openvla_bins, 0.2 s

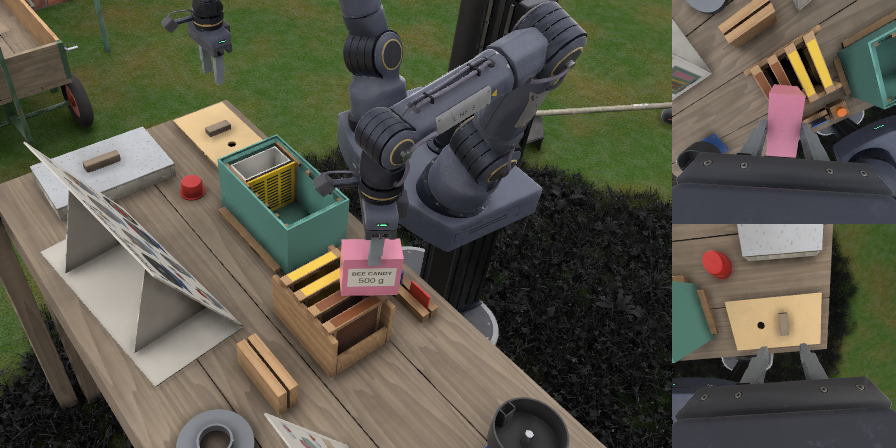R -280 -346 1555, -4 71 71, -61 -58 54, 45. L 60 37 1115, -4 71 71, -6 -71 70, 46. Base. Camera 1049, 4 -71 -71

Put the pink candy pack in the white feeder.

128 128 128 128 128 128 103 109 102 147 128 118 117 92 128 128 128
